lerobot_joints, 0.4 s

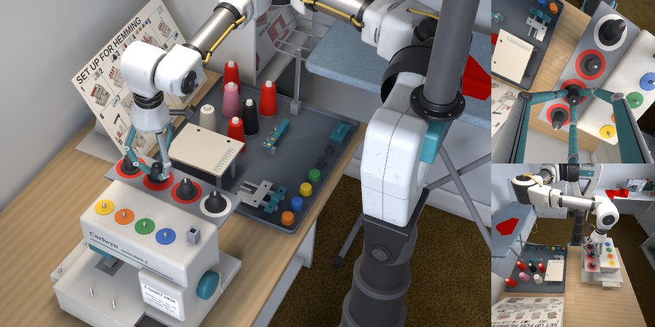R joints 91 19 -95 106 89 -85 0, 517 53 1042, 0 0 -100, 5 100 0, 23, tips 0 -18 199, 16 9 199, -15 8 199. Torso joints 474. Base. Camera -170 965 2243, 32 -61 -72, -89 -46 0
{"j1.pos": 90.6, "j2.pos": 18.6, "j3.pos": -95.0, "j4.pos": 105.8, "j5.pos": 88.6, "j6.pos": -85.2, "j7.pos": 0.1, "grip.pos": 13, "thumb_x.pos": 0.0, "thumb_y.pos": -17.8, "thumb_z.pos": 198.6, "index_x.pos": 15.6, "index_y.pos": 9.2, "index_z.pos": 198.8, "middle_x.pos": -14.8, "middle_y.pos": 8.5, "middle_z.pos": 198.8, "t1.pos": 474.5, "forward.pos": 0.0, "left.pos": 0.0, "turn_left.pos": 0.0}

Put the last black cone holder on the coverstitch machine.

{"j1.pos": 89.6, "j2.pos": 18.4, "j3.pos": -95.6, "j4.pos": 105.7, "j5.pos": 87.5, "j6.pos": -84.6, "j7.pos": 0.5, "grip.pos": 5, "thumb_x.pos": 0.0, "thumb_y.pos": -9.0, "thumb_z.pos": 196.1, "index_x.pos": 2.1, "index_y.pos": 1.4, "index_z.pos": 194.2, "middle_x.pos": -1.0, "middle_y.pos": 2.2, "middle_z.pos": 193.9, "t1.pos": 474.5, "forward.pos": 0.2, "left.pos": -0.1, "turn_left.pos": 0.0}
